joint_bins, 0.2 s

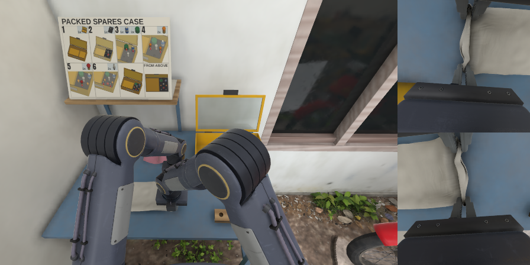R joints -55 56 -15 101 -5 33 49, 369 103 16, 8 5 -100, 1 -100 -5, 9. L joints -27 51 -18 93 -10 48 -158, 480 102 16, -8 5 -100, 0 100 5, 8. Torso joints 476. Base. Head 0 41. Camera 57 1 697, 75 0 -66, 0 -100 0

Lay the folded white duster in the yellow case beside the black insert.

125 117 128 126 126 142 124 13 127 117 128 127 128 139 130 13 128 128 128 128 128 128
